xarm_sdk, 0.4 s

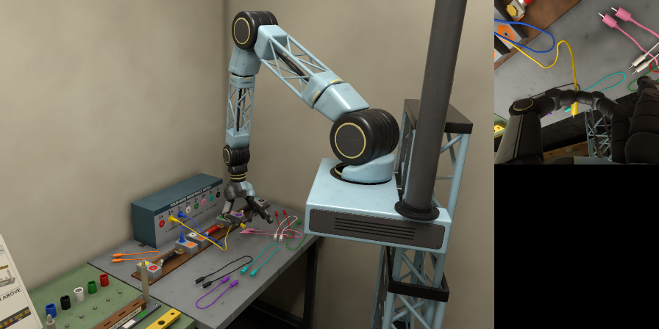R 480 -283 117, -11 11 -99, -78 -62 2, 0, tips 0 -13 158, 30 111 168, 0 8 160, -30 110 168. Base. Camera 78 1042 832, 26 -91 -32, -96 -28 1
arm.set_servo_cartesian([480.3, -282.5, 117.1, 178.8, 8.8, -51.7])
arm.set_gripper_position(0)
arm.move_thumb(0.0, -12.8, 158.1)
arm.move_index(30.3, 111.2, 167.6)
arm.move_middle(0.0, 8.0, 160.2)
arm.move_ring(-30.3, 110.2, 168.1)
base.move(0.0, 0.0, 0.0)

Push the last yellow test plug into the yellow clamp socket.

arm.set_servo_cartesian([553.1, -213.4, 129.3, 182.9, 5.8, -28.8])
arm.move_thumb(0.0, 0.2, 150.2)
arm.move_index(30.3, 106.7, 169.8)
arm.move_middle(0.0, -12.1, 147.3)
arm.move_ring(-30.3, 106.4, 170.2)
